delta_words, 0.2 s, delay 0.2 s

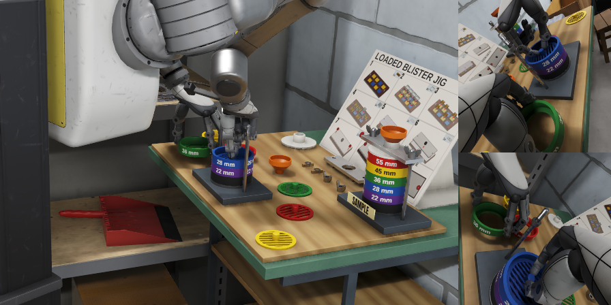R 44 586 1601, 0 100 0, 36 0 93, 1, tips 17 38 132, 17 64 133, 7 47 78, -11 43 69. L -47 619 1736, 0 100 1, -91 0 42, 88, tips 10 -1 134, 25 -105 137, 7 -105 135, -11 -103 131. Base. Camera 685, 2 34 94, 100 -6 0

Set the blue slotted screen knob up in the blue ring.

R right 8 up 36 away 1 ccw 2 close 1t501516495i503485496m500500494r500500496 L up 91 tipaway 0 close 15t500477501i499509502m500511500r500501500 B500500500
